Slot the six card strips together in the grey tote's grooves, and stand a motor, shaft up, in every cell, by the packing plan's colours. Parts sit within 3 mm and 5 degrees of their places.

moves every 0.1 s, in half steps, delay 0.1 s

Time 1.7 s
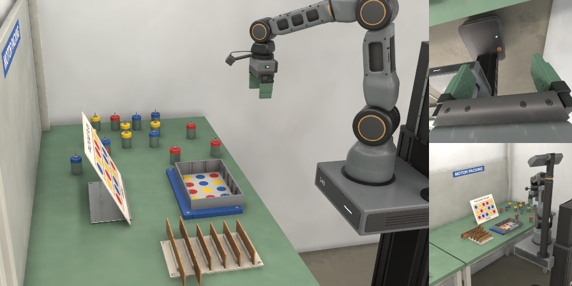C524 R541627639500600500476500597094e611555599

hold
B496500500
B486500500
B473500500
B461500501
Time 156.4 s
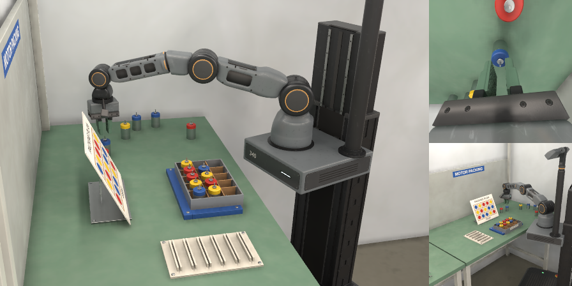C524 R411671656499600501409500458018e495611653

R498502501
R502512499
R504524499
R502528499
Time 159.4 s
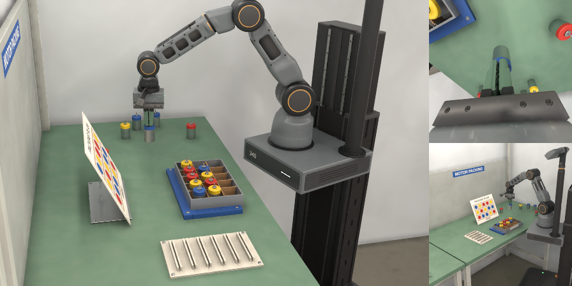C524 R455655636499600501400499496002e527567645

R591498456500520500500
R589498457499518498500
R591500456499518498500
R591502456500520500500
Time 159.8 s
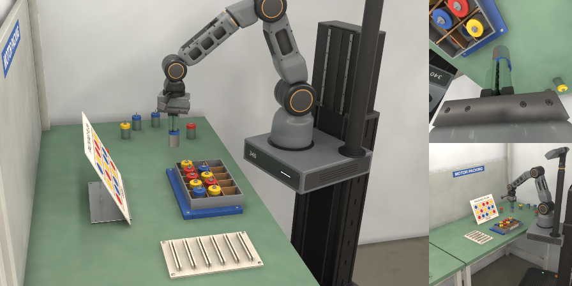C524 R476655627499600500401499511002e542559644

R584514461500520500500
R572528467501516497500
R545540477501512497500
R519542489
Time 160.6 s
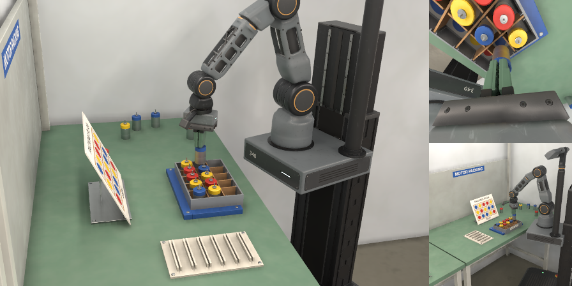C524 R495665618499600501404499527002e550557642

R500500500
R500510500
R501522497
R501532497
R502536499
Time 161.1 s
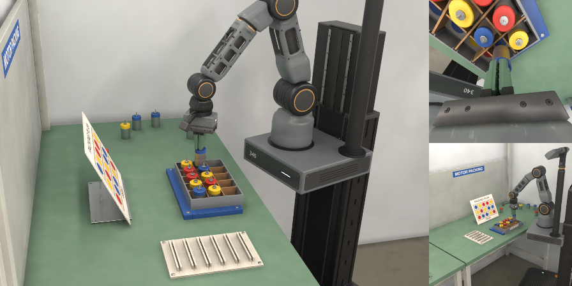C524 R495667618499600501404499527002e548557641

R501538502499500498500
R500536500
R500524500500500500500
R500514500500500500515
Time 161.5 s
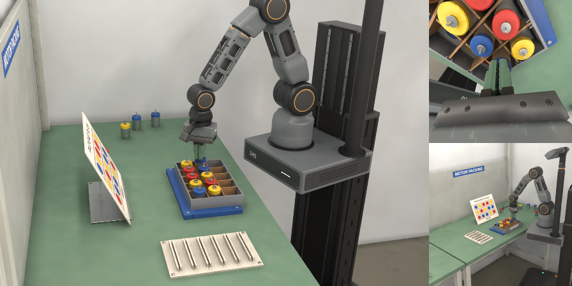C524 R495676618500600500404500527002e542560638

hold
R500500500
hold
hold
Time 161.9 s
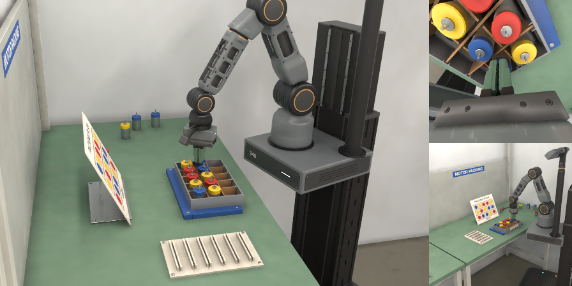C524 R495678618500600500404500527006e541561637

hold
hold
hold
R497476502
R488452503500502500500
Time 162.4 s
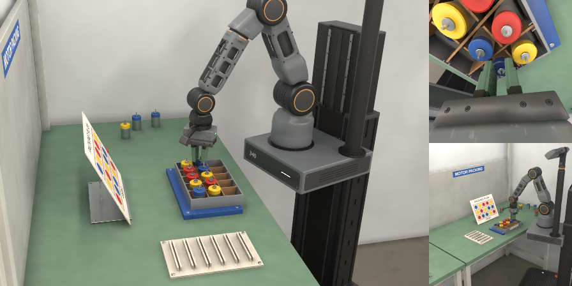C524 R495678618500600500404500527017e541561638

R462452508500506500500
R431466515500510500500
R408484521500512500500
R399496522500512500500
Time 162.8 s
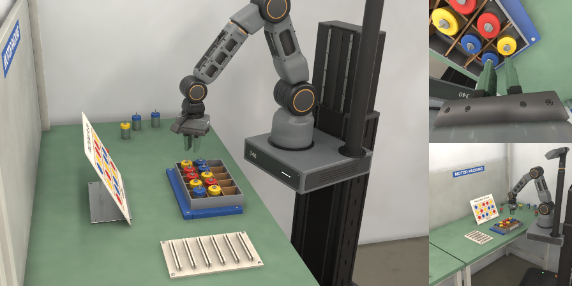C524 R486668619500600500405500531017e542560640

R395500522500512500500
R396502524501512502500
R397502523501512502500
R396502521500512500500
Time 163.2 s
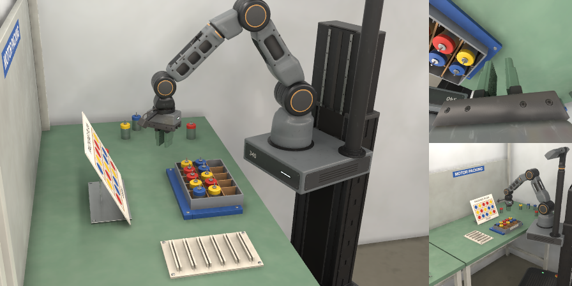C524 R466667624500600500408500538017e528567640

R395502522500512500500
R396502524501512502500
R396502524501512502500
R396502521501512502500
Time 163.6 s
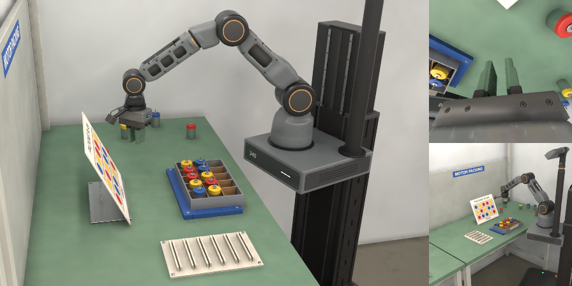C524 R440667629501600500412500548017e513579641

R401504521499512503500
R410506519498512501500
R429516516500508500500
R453526509501506502500
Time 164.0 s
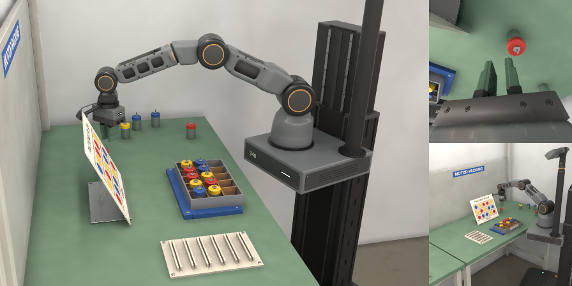C524 R418668634500600500417500556017e500599643

R478520503
hold
R497500499
hold
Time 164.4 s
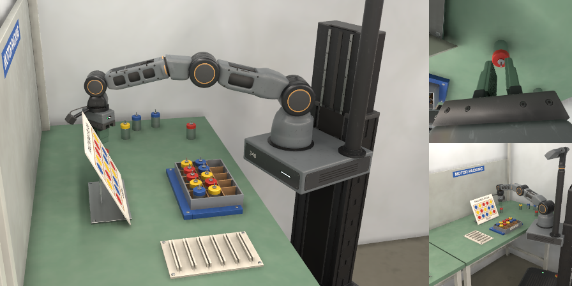C524 R412671635500600500418500558017e495611643

hold
R500514500
R501528502
R503532501
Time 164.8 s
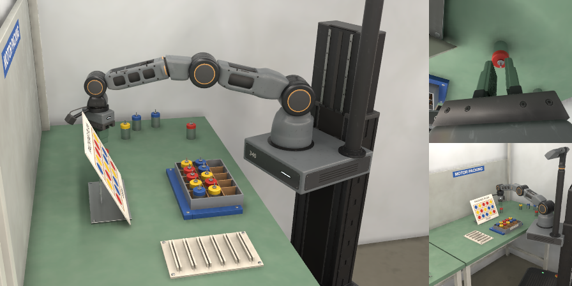C524 R412672635500600500418499558017e495612643

R502524499
R500514500
hold
R500500500
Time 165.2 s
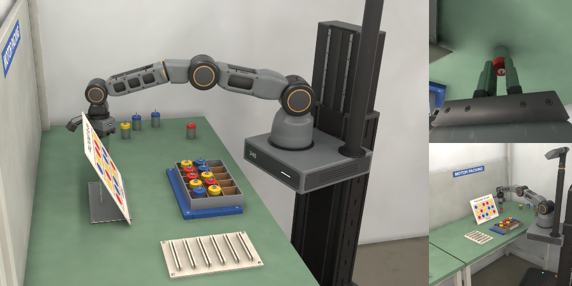C524 R412678635500600500418500558017e495613643

R500500500500500500483
R500500500
hold
hold
hold
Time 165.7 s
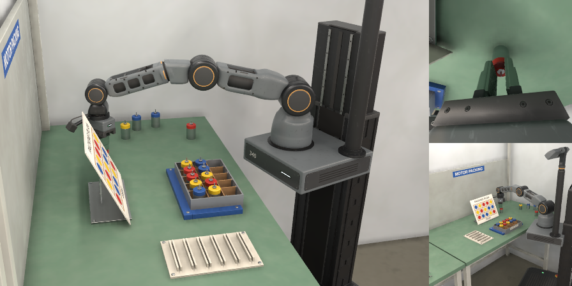C524 R412678635500600500418500558017e495613643

hold
hold
hold
R499472498
R501440497500502500500
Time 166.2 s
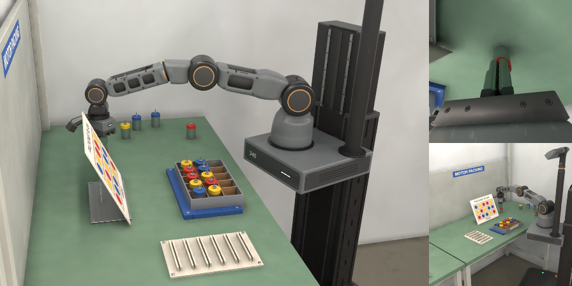C524 R412678635500600500418500558002e495613643

R512416492500506500500
R526408485500512500500
R550422471500516500500
R573448458500516500500
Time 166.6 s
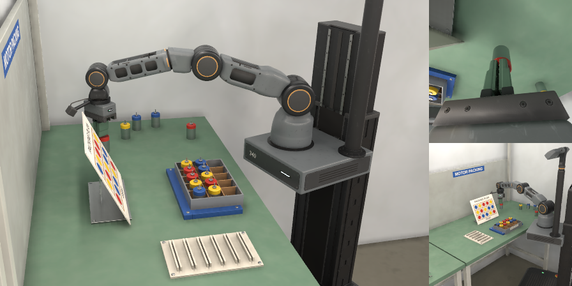C524 R415662634500600500422500562002e498603643

R586472452500516500500
R591488449499516498500
R593496448501516497500
R591498449502516499500
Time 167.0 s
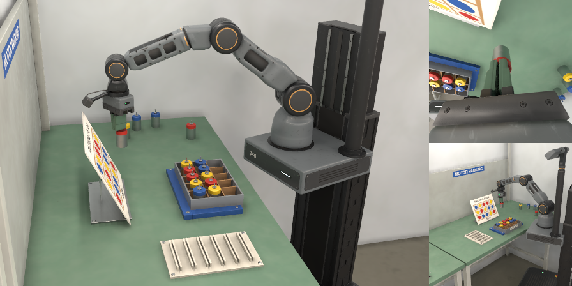C524 R430655625499600500429499570002e512581639

R593498448500516500500
R593498448499516498500
R592498446499516498500
R590498447500516500500
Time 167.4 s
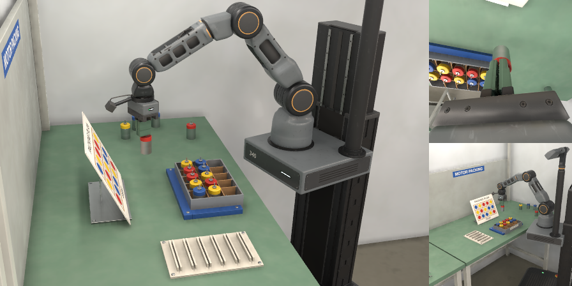C524 R451655614499600500438499579002e526569636

R591498449500516500500
R593498448499516498500
R592498446499516498500
R590498447500516500500
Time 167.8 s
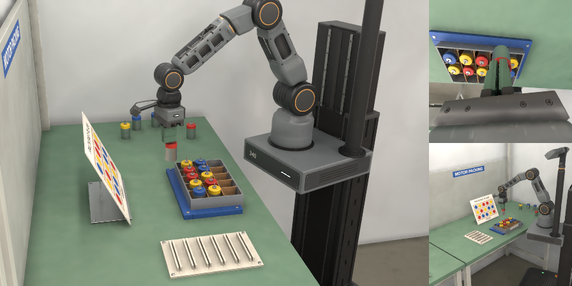C524 R474655601499600500450500587002e538562634

R591498449502516499500
R592498446499516498500
R592500446499516498500
R591502449499516498500
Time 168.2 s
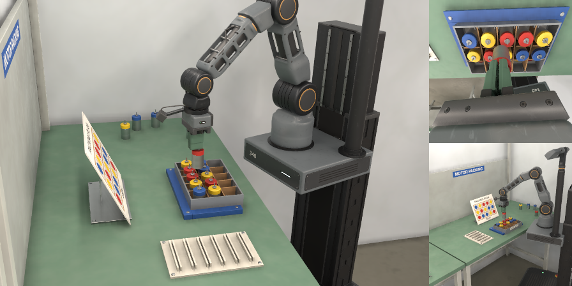C524 R494655590499600500461500592002e549559633

R585514451500514500500
R574526456500514500500
R548540471499510498500
R522544486499506498500
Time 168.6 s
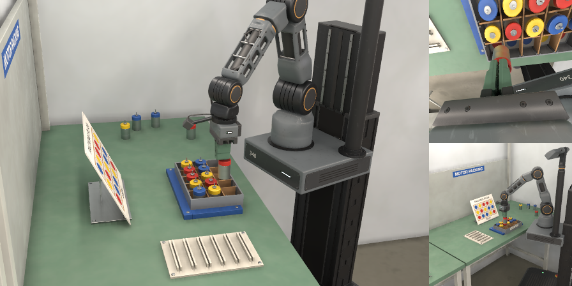C524 R513658579499600500472500596002e555558631

R507528496
R502508499
hold
hold
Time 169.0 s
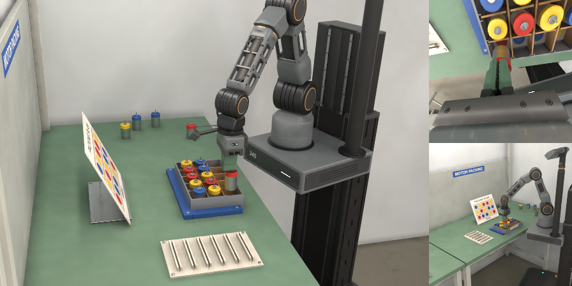C524 R516665578500600500475500597002e554559628

hold
hold
R498510501
R498524501
R500534500
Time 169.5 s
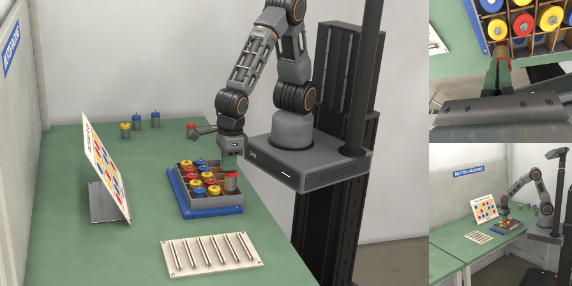C524 R516665578500600500475500597002e553559627

R500538500
R501538502
R501536502
R500526500
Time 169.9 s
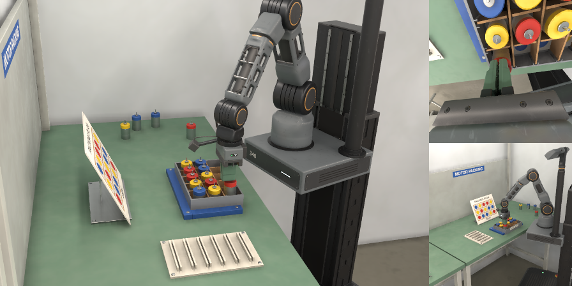C524 R516674578500600500475500597002e550562623

R500514500500500500516
R500504500
hold
hold
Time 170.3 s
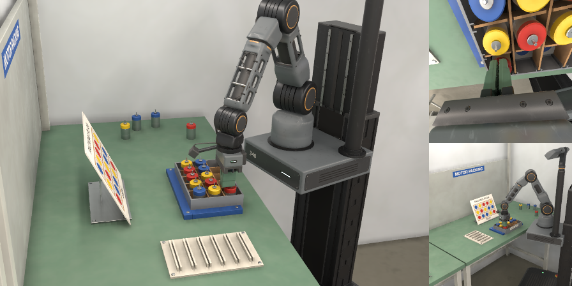C524 R516678578500600500475500597004e548563620

hold
hold
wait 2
R499476503
R494452509
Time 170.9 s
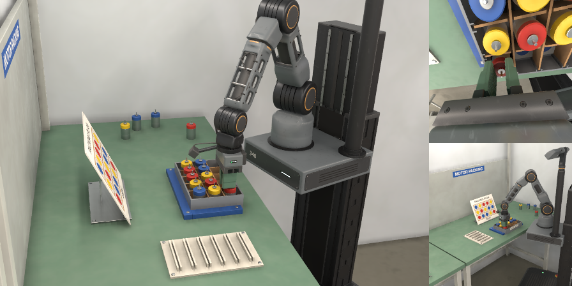C524 R516678578500600500475500597018e548563620

R479450533500498500500
R462464559
R451480578502498499500
R446492589502496499500
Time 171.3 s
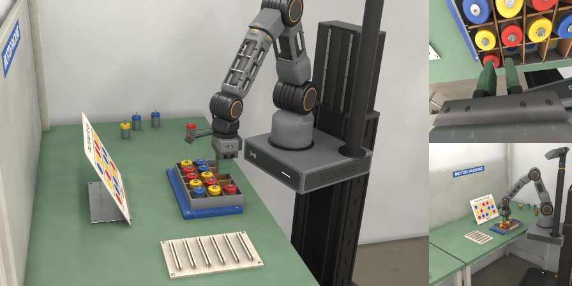C524 R513669583500600500474500597018e551559629

R443500591500496500500
R444502593
R444500593501496502500
R443500591
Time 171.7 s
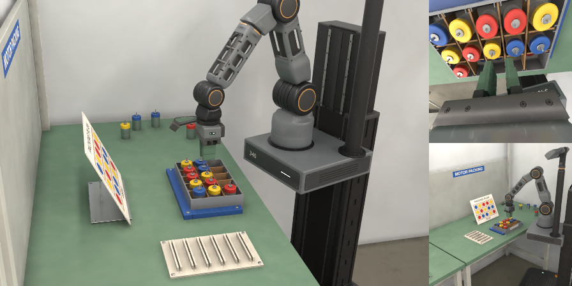C524 R499667604500600499472501596018e549558636

R443500591503496501500
R441502592
R442502594502498499500
R444502593500496500500
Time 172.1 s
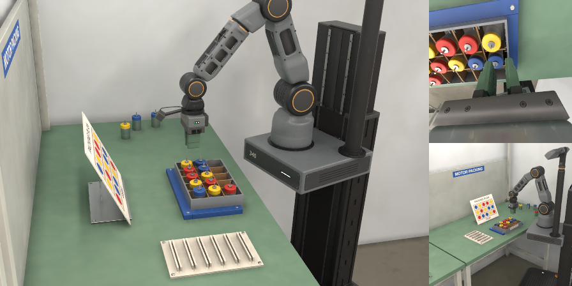C524 R487667624500600500469500595018e544559642

R443502591501496502500
R443502591
R443502591503498501500
R441502592500496500500
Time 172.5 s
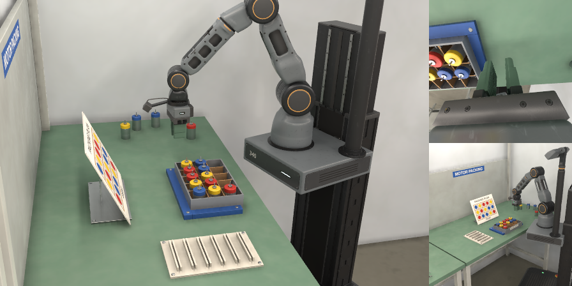C524 R474667644500600500467500594018e536562648

R442502594500496500500
R444502593
R443502591503496501500
R443502591
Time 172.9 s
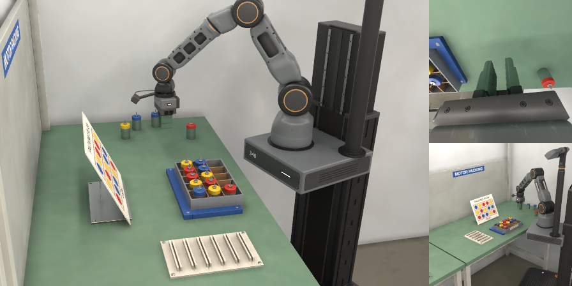C524 R463667662500600500465501594018e528567656

R443502591500498500500
R445502590500498500500
R443502591501496502500
R443502591501496502500
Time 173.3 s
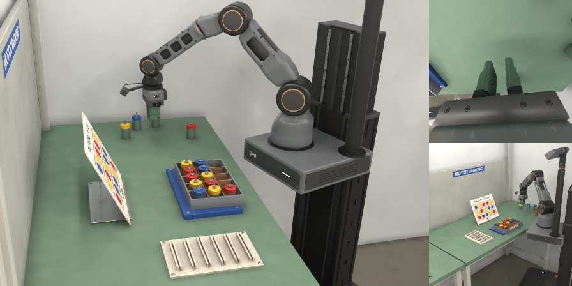C524 R449667684501600500462500593018e518575665

R445502590
R445502590501498502500
R443504588501496502500
R447508583
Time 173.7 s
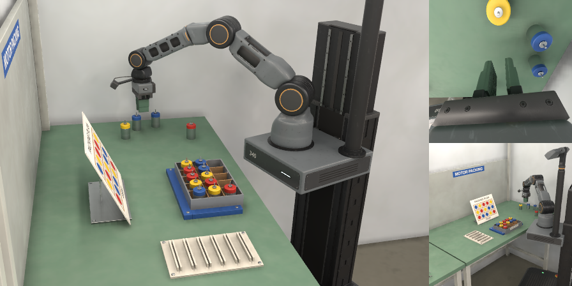C524 R436667704500600500460500592018e510589675

R460518563500498500500
R476526540
R488520518
hold
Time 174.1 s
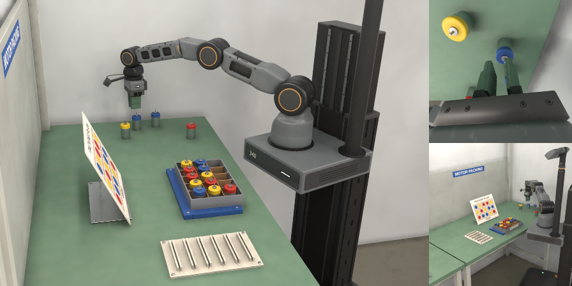C524 R428670719500600500458500591018e503609683

hold
hold
hold
hold
R498514501
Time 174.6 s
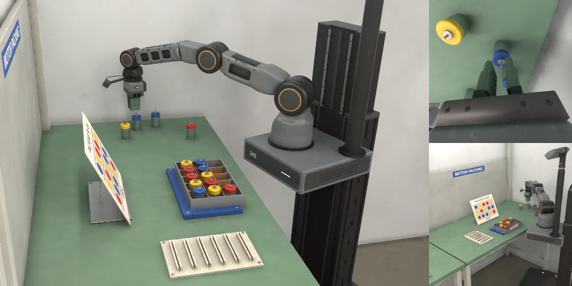C524 R427671719500600500458500591018e502611683

R498526501502498499500
R500530500
R502526499
R500516500
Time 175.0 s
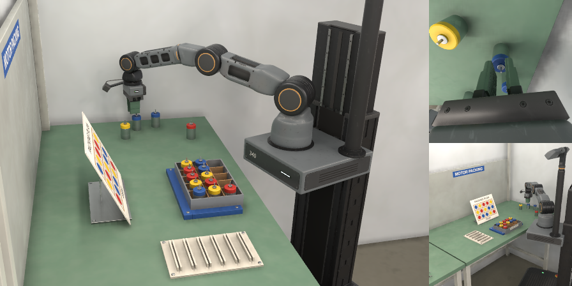C524 R427676719501600501458500591018e502613683

hold
hold
R500500500500500500482
R500500500
hold
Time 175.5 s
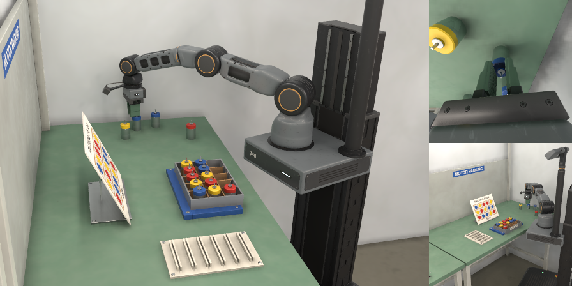C524 R427678719501600501458500591018e502614683

hold
hold
hold
hold
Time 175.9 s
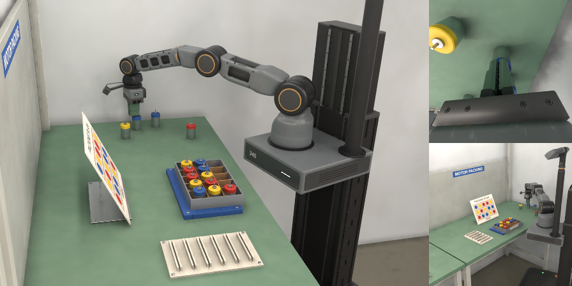C524 R427678719501600501458500591002e502614683

hold
R500470500
R502440499
R507414488501502502500
R516408473
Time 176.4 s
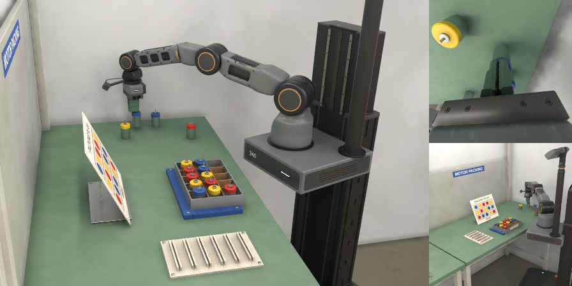C524 R427672719500600501458500591002e502611683

R530422448500504500500
R546448428
R554474416500502500500
R559490412500504500500
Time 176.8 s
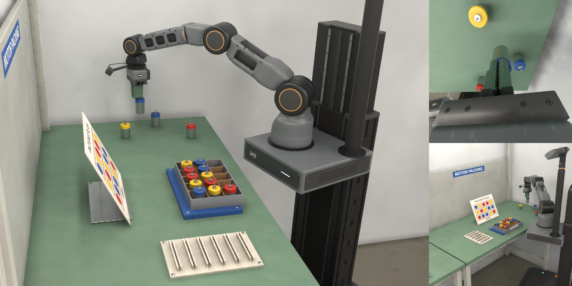C524 R434656709500600501460499592002e510590676

R558496411499504498500
R557498409
R558498411499502498500
R558498411499504498500
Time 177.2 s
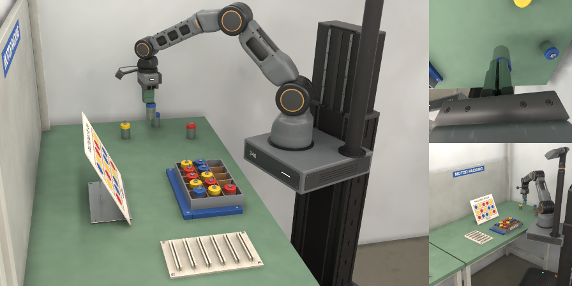C524 R447655689500600501462499592002e521573666

R558498411
R558498411500504500500
R558498411
R557498409499502498500
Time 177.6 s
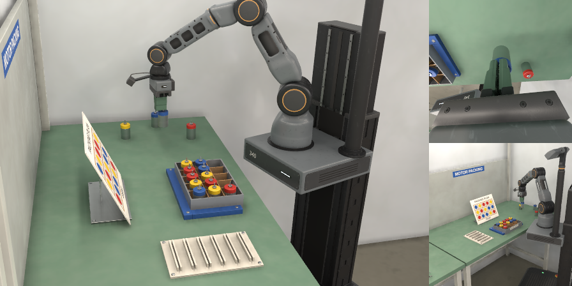C524 R460655669499600501465499594002e532564657

R555498410499504498500
R557498409
R557498409500502500500
R558498411499504498500
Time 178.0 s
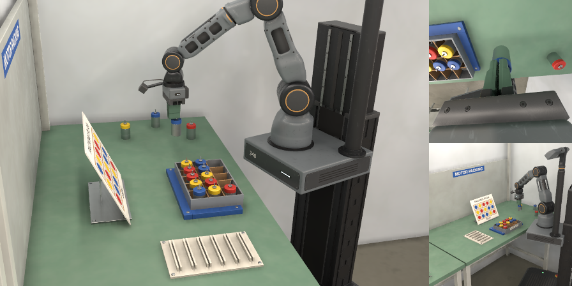C524 R473655650500600501467499594002e543559650

R557498409
R557498409500502500500
R557498409500504500500
R557498409
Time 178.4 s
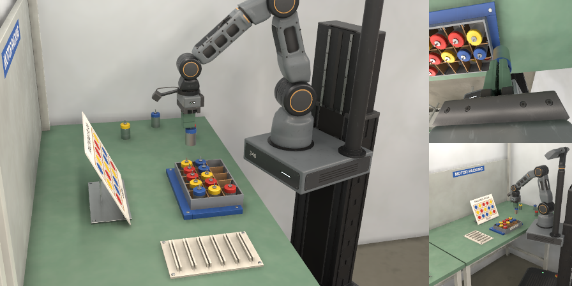C524 R486655630499600501469499595002e552556646

R557500409497502499500
R556498407497504499500
R558500406499504498500
R557502409
